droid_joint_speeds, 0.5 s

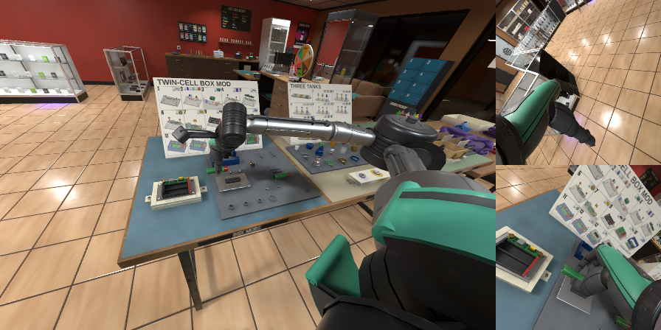R joints 107 74 -95 127 56 -81 76, 490 -272 76, 3 -2 -100, 94 -35 4, 5, tips 15 33 124, 16 61 125, 7 45 63, -10 42 56, -22 42 51. L joints 111 68 -62 106 69 -112 58, 477 359 297, 0 0 -100, -85 -53 0, 96, tips 15 12 123, 21 -106 124, 4 -106 125, -13 -107 122, -28 -104 102. Torso joints 229. Base. Head -40 30. Camera 132 -59 395, 58 -56 -59, -64 -76 9

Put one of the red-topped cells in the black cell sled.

[-0.07, -0.67, 0.04, -0.26, -0.03, -0.21, 0.36, 1.00, 0.000, 0.000, 0.000, 0.000, 0.000, 0.000, 0.000, 0.000, 0.000, 0.000, 0.000, 0.000, 0.000, 0.000, 0.000, -0.03, -0.01, 0.04, 0.01, -0.01, -0.01, 0.00, 0.00, 0.000, 0.000, 0.000, 0.000, 0.000, 0.000, 0.000, 0.000, 0.000, 0.000, 0.000, 0.000, 0.000, 0.000, 0.000, 0.001, 0.000, 0.000, 0.000, 0.00, 0.00]
